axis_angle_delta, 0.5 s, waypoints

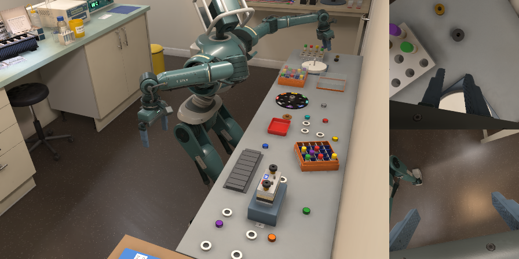R 58 -589 192, 0 0 -100, 0 -100 0, 110. L 381 745 105, 22 23 -95, 73 -68 0, 29. Base. Camera 740 -1434 915, -44 71 -55, 87 49 -5

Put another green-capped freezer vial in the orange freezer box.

right position: -0.1 0.0 0.0; rotation: 0.47 -0.88 -0.09 0.1
left position: 0.0 0.0 0.1; rotation: -0.42 0.14 -0.90 0.1
base: -0.3 5.5 2.9
